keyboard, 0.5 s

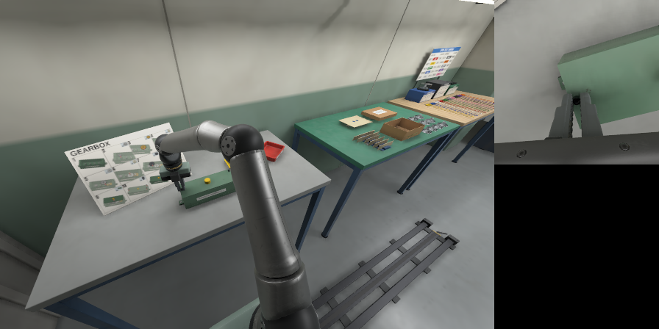R -292 556 537, 0 100 0, 97 0 25, 9. Base. Camera 651, 0 62 78, 100 0 0

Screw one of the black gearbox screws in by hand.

> e64 x9
